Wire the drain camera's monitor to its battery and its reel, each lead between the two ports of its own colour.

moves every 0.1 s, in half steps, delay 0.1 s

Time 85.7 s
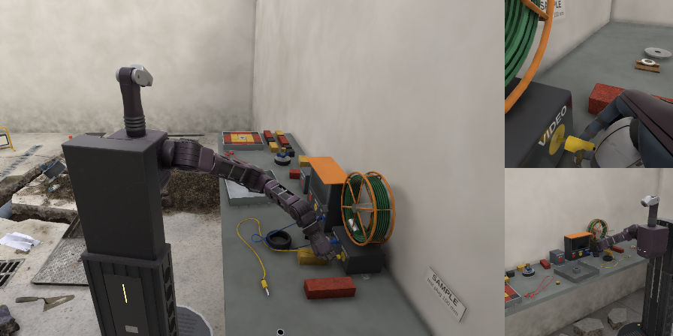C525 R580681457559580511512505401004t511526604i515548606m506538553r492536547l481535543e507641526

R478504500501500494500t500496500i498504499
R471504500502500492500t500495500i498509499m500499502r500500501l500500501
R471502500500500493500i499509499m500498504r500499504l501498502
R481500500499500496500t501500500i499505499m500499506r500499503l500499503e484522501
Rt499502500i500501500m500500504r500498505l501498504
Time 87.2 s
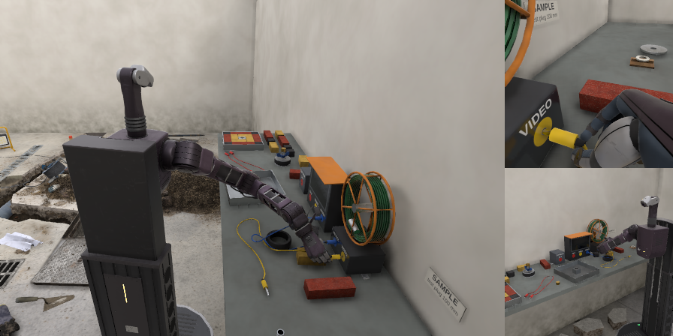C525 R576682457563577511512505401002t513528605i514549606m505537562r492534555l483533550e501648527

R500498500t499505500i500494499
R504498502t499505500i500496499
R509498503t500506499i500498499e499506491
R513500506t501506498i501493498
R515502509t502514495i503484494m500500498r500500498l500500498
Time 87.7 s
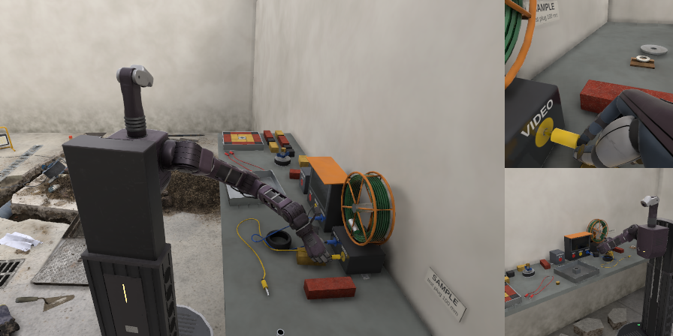C525 R576682457563577511512505401000t511531605i513547606m505537562r492534555l483533550e501649526

R519502511t504521491i505475489m500500497
R522502512t504523490i505474487r500500497
R526500511m500500497l501500498
R527500509m500500497r500500498
Rt503520491r500500498l501500498
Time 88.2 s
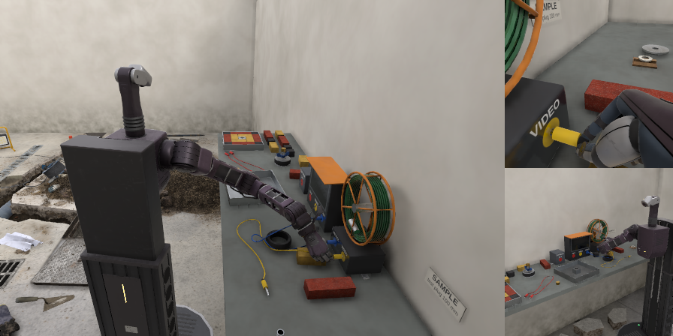C525 R579682458563577511511505401000t512535604i514545606m505537559r492534552l483533548e502647526

R513498508m500500497r499500498l500500498
hold
Rm500500498r500500498l500500498
Rm500500498r500501498
R509498506t503517492i504477489m500500498l500501498
R503498501t503516493i504479490m500501498r500501498
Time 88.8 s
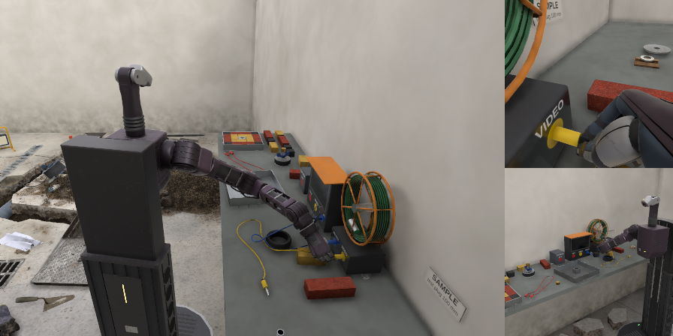C525 R579683458563577511511505401000t512535604i514545606m505537554r492534549l482533544e503647526

R498498497t503515494i504480491
R495498496t503514494i504481492r500501499l500501499
R494498499i503483493
R494498499t501514495
Rt501509497i502488496r499501499l500501500
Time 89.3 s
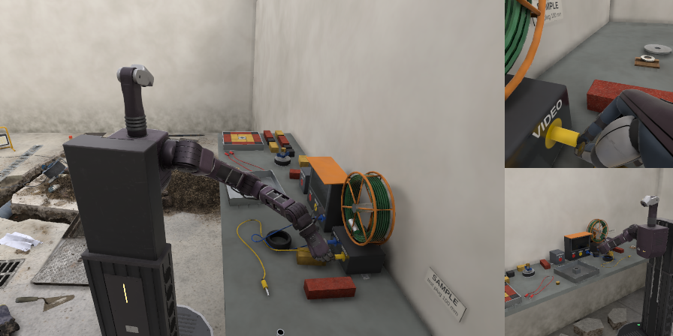C525 R579683457563577512512505401000t513533604i514544606m505538553r492536547l482534543e502649526

Rt500506498i501492497
Ri501491497m500500501r500500501
Rt500508498l500500501
Rt500504498i501495498m500499503r500499502l501499502
Rt499496500i499505500m500500505r500499503
Rt499491500i498514501m500500505r500498506l500499503
Rt499491500i498517500m500500505
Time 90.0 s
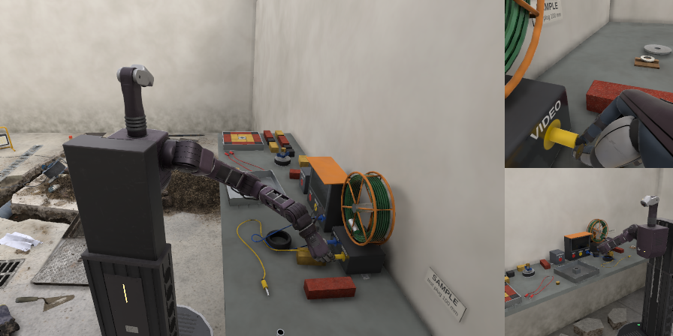C525 R579683457563577511512505401001t514528605i513546606m505537558r492534551l482534545e502649525

Rt499491500i499514499m500500504
Rt499496500i500505498m500499503r500500502l500500501
Rt500499500i500500499m500500501l500500501
Rm500500501r500500501l500500501
Rl500500501
R497494499m500500501l501499503
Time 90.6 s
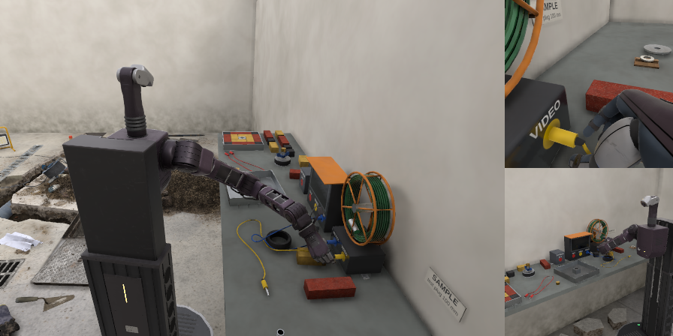C525 R579683457563577512512505401013t513521605i512557606m505537562r492534555l481534548e502649525

R496488501
R493480500l500500501
R490472499e505488508
R487468499
R490478499l501500500
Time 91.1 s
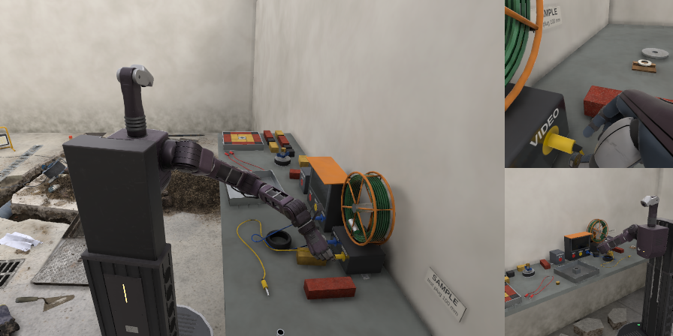C525 R577678457563577512512505401013t513521605i512557606m505537562r492533555l482533549e502647527

hold
hold
hold
R483474499t500490500i500510500
R465448494500506500500
R442440485500524500500e499468532
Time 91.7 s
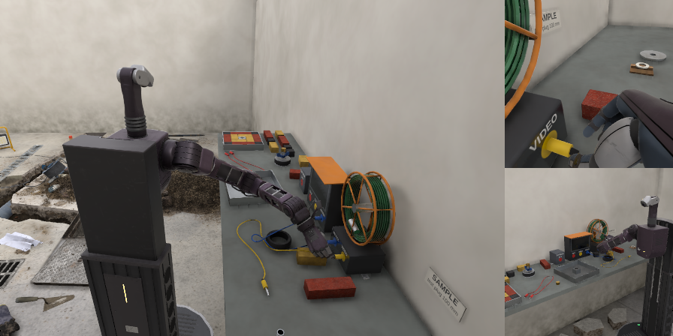C525 R574672456563577511511505401023t513515605i513564606m505537563r492533555l482533550e502646529

R427448476499542498500e500456540
R422462475497550499500e497454543
R424478475498552501500
R428486478498554501500
R429492479498556501500
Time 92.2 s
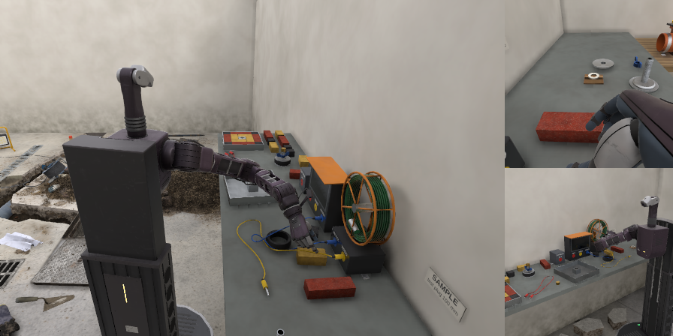C525 R557663450563576487474504403028t513511605i512567606m505537563r492533555l482533550e501635538

R431496483497556502500
R431498483497556502500
R432500487497554502500
R430504488498554501500
R427508490498556501500
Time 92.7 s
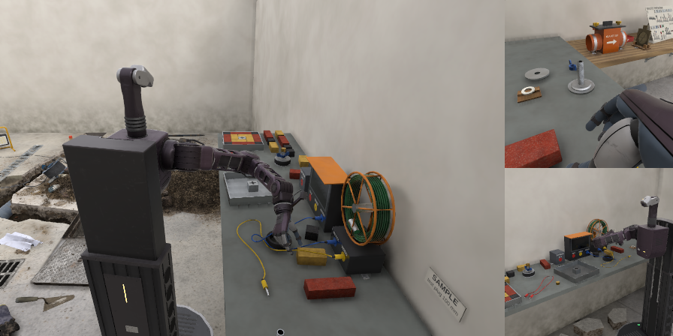C525 R537663445547577456429502429028t513511605i512567606m505537563r492533555l482533550e500632541

R425514491498556501500
R425526491498556504500
R427540490499552503500
R441558490499542503500
R459570491498530501500
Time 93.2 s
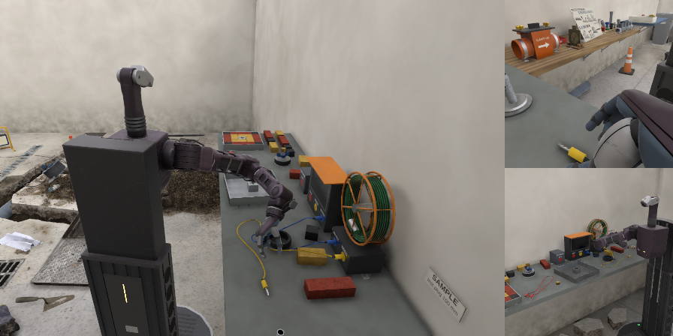C525 R520670442523577440406501465028t513511605i512567606m505537563r492533555l482533550e501637537

R480566494500516500500
R492552495
R498528497
hold
R498500501500500500500
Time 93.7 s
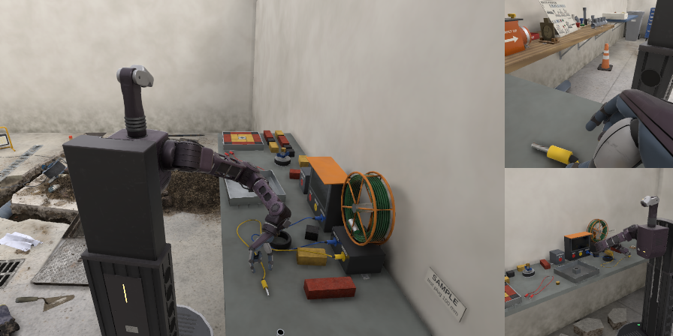C525 R516682441517576438403500474028t513511605i512567606m505537563r492533555l482533550e501642534

hold
hold
R503506486t500506500i500495500
R509516473
R508526468t500506500i500494500
R507532474t500505500i500494500
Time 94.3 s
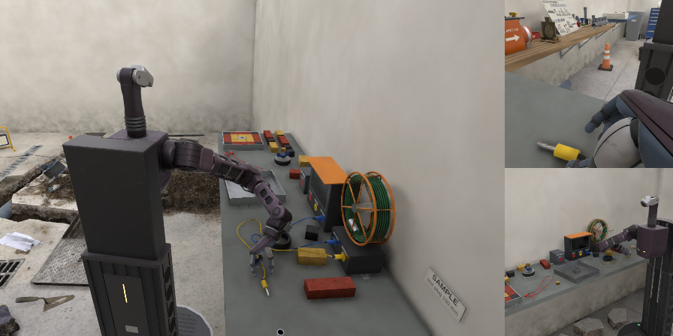C525 R518685437516576437403500475021t513517605i513562606m505537563r492533555l482533550e503643530

R502530484t500505500i500494500
R500524493t500505500i500493500
R499514498t500505500i500493500
Rt500505500i500493500
Rt500505500i501493500
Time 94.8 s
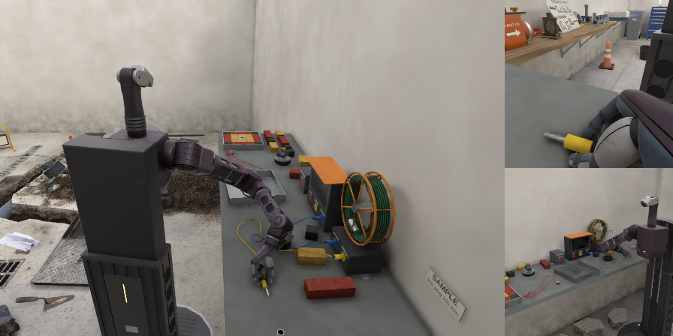C525 R518690434516576437403500474010t513523605i513554606m505537563r492533555l482533550e503646527

Rt500505499i501492499
Rt499506499i501492499
Rt499503499i500495499
Rt500509497i502489496m500500498r500500499l500500499
Rt501516495i503484493m500500497r500500497l500500498
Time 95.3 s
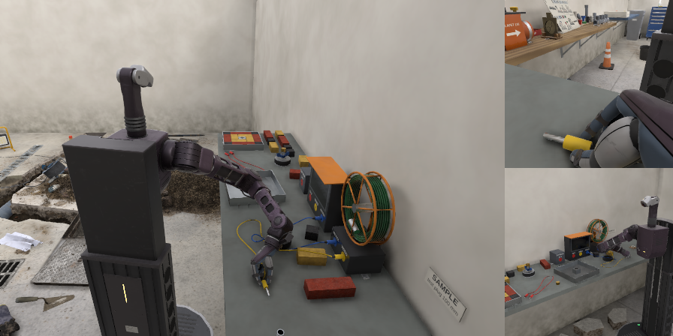C525 R518690434516576437403500474005t513525605i513549606m505537562r492533555l482533549e503646527

Rt501518494i503483493
Rm500500497l500500498
Rm500500497r500500498l500500498
R498494501r500500498
R498484501
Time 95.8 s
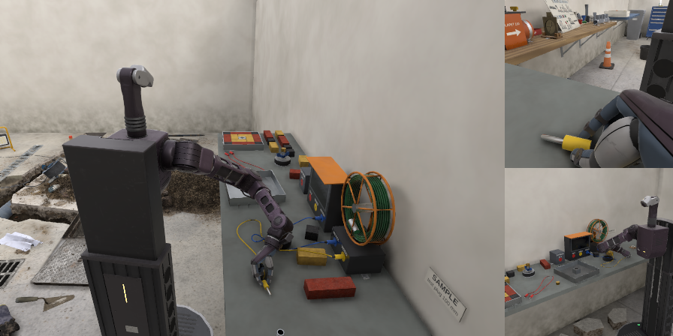C525 R519690435517576438403500474004t513527604i516548606m505537557r492533551l482533546e503646527

R497462499501496502500t502515495i500486494m500500497r500500498l501501498
R498440501501490502500t503509497i499491496r500500498e503480515
R505422504499478503500t503508498i499492497
R515414509501464504500m500501498r500501499l500500499
R529418515500452507500t502510497i502491497
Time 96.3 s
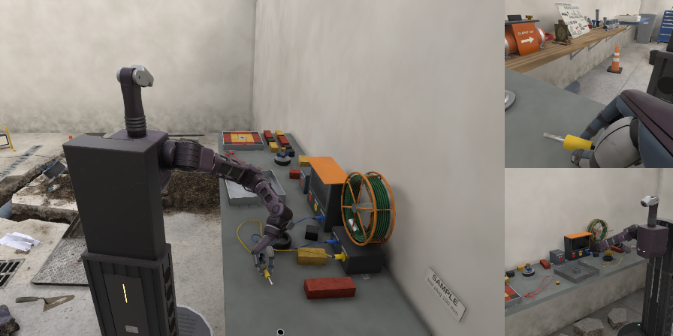C525 R520675435524577441408498460005t514526604i513549605m505537554r492533549l483534544e503640533

R542432520498446508500t502512496i502489496r500501499l499500499
R552452526497444507500t501514496i502487496m500500499
R561466527497444507500t501515496i502485495l500501499
R568478532497444507500t502516495i503484494r499501499
R578486535495446508500t502514495i503485494
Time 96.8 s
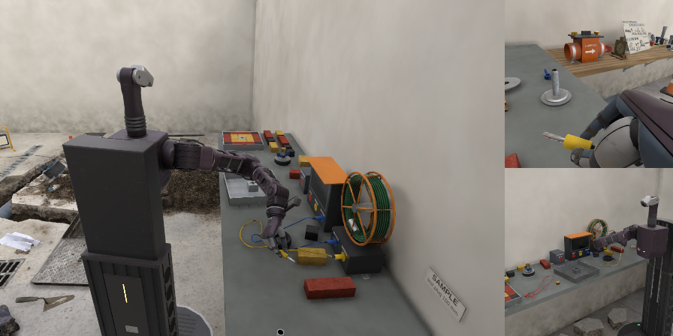C525 R538663443545579459442492419004t514527605i514549606m505538553r492535548l482535543e500633540

R581492536496456505500t502516494i503484493
R575496535497474502500t502517494i502483493r500501499
R555498526500488500500t502515495i501486494
R525500513t502513496i498487495
R505498504t505507498i494492496
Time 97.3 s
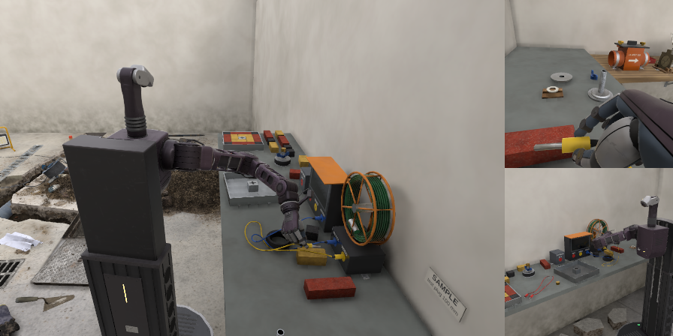C525 R552663450550580466456489411003t512527604i517548606m505538553r491536547l482535543e500632541

R497498499499500498500i497491497
Ri499492497m500500501r500500501
Rl500500501
hold
Rt499508498
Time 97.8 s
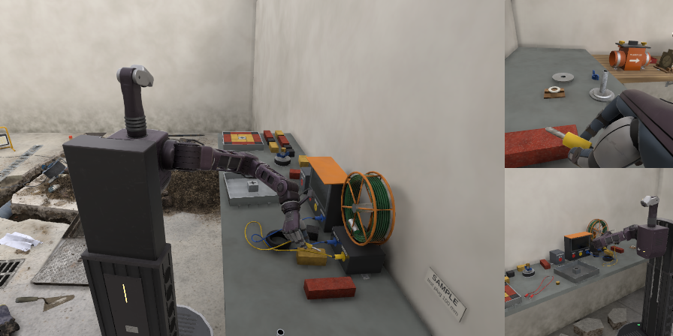C525 R552662449550579466456489411005t516526604i513549606m505538554r492536548l482535544e500633541

hold
B506500506
B519502518
B535504532
B549505543
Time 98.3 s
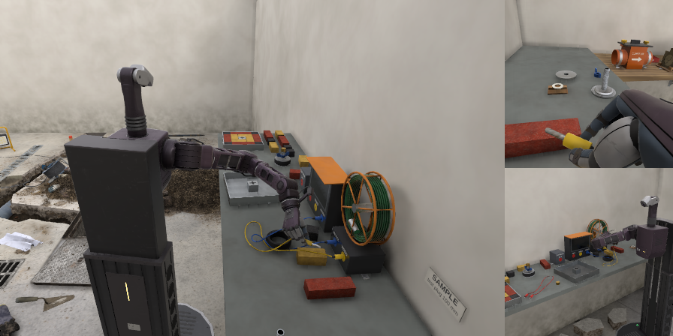C525 R553663468552579469462489408005t515526604i513549606m505538554r492536548l482535544e496633553

B556506548
B556506549
B551506546
Rt499509498 B542505538
B528503526
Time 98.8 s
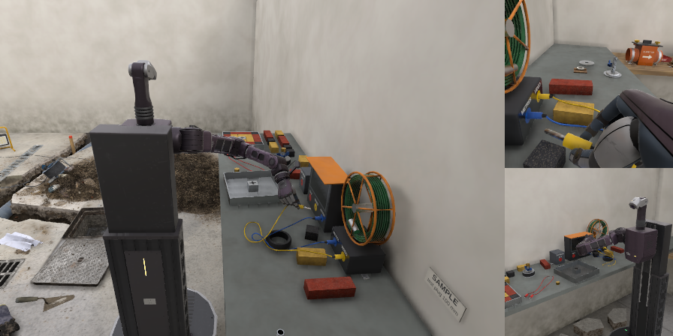C525 R552662520557579477477489403005t514526605i513549606m505538554r492536548l482535544e482633594

B512501511
hold
R501500490
hold
hold
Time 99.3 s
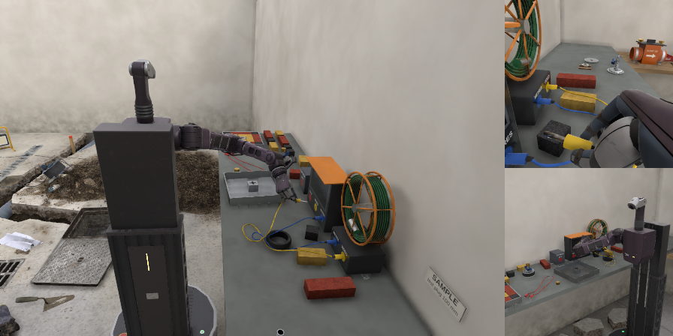C525 R552662521557579478478489403005t513526605i513549606m505538554r492536548l482535544e480633599

hold
hold
hold
R511502521500496500500
R524506544498488501500
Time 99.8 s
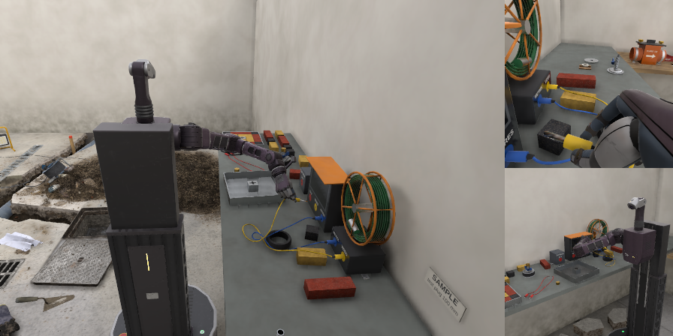C525 R552663523557579479479489403005t513526605i513549606m505538554r492536548l482535544e479633599

R537526557497476502500
R542546554497466502500
R537560538498466501500
R529562522498472501500t502510497i502490497
R518552510498482501500t502512496i502489496r500500499l500500499
